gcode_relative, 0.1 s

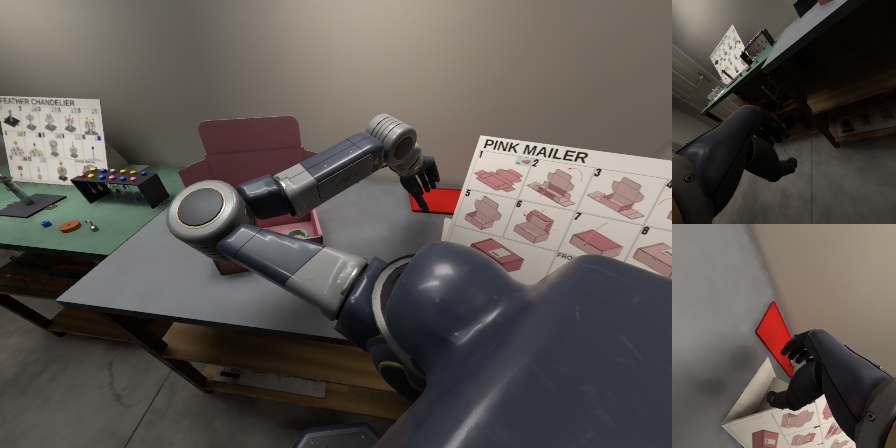R 223 -568 921, -51 -27 -82, 46 -89 1, 63, tips 15 8 124, 21 86 126, 4 86 125, -12 86 122, -28 89 109. L 413 319 743, 21 -15 -97, -79 56 -26, 34, tips 15 -23 124, 21 -71 125, 4 -72 125, -13 -71 122, -28 -73 109. Base. Head -50 40. Camera 87 -65 1234, 49 -59 -64, -77 -64 0

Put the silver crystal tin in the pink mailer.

T1 G91 G1 X-8.2 Y-22.5 Z-3.8 A-0.6 B1.1 C-3.1 S63.3
T2 G91 G1 X0.0 Y0.0 Z0.0 A0.0 B0.0 C0.0 S33.8
